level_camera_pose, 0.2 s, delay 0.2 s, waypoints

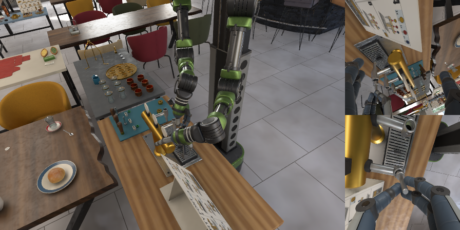R -4 747 784, 9 98 15, 67 -17 72, 0, tips 0 -8 146, 12 11 147, -12 4 145. L -52 710 614, -37 84 40, -93 -35 -11, 126, tips 0 75 146, 12 -74 147, -12 -74 147. Base. Camera 1003, -5 66 75, 100 8 0
R499687446509598515567483572000t500500500i500500500m500500500 L487677403463584540407465489126t500500500i500500500m500500500 B500500500

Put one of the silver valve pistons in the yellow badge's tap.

R499688446509599511567486573000t500505498i500492497m500499500 L487677404464585539407465489126t500500499m500499500 B501500500
